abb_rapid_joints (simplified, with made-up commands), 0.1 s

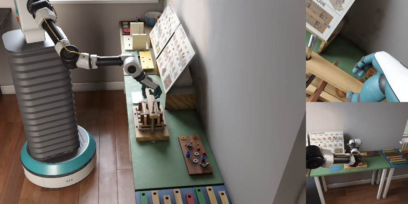R joints 13 60 67 57 -54 0, 435 -678 187, 0 0 -100, 94 -33 0, 40, tips 15 19 125, 24 74 126, 6 74 125, -10 39 65, -22 38 59. Torso joints 440. Base. Camera -247 -2023 1195, 38 73 -57, 90 -44 3
MoveAbsJ [12.6,60.0,67.2,57.4,-53.6,-0.1], v10, fine, tool0;
g_MoveTo 40.2;
Set_thumb [15.2,18.8,124.6];
Set_index [23.7,73.8,125.6];
Set_middle [6.0,74.1,125.4];
Set_ring [-9.8,39.5,65.4];
Set_little [-21.5,38.4,58.8];
Set_torso [439.7];
Set_base [0.0,0.0,0.0];

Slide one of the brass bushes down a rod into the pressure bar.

MoveAbsJ [8.5,62.2,77.9,55.9,-56.0,8.2], v500, fine, tool0;
g_MoveTo 40.3;
Set_thumb [14.6,19.0,124.5];
Set_index [23.7,73.7,125.5];
Set_middle [5.9,73.5,125.2];
Set_ring [-9.8,40.3,66.0];
Set_little [-21.4,38.6,59.2];
Set_base [0.1,0.1,0.0];
